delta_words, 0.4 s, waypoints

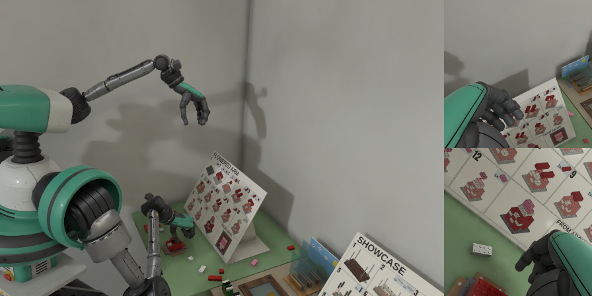R -117 829 1106, 7 100 7, 86 -9 50, 22, tips 16 22 124, 14 75 126, 6 44 74, -10 40 66, -21 39 59. L -81 378 1145, 5 94 -35, -91 -10 -40, 45, tips 15 -17 124, 21 -77 125, 4 -77 125, -13 -77 122, -28 -80 109. Base. Camera 878, 1 38 92, 100 -3 0

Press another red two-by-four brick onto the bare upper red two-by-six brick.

R right 2 up 19 tipright 1 open 5t499496500i500500500m500500500l500500499 L right 2 down 1 away 1 tipaway 0 open 1t500500500i500500500m500500500l500500500 B500500500
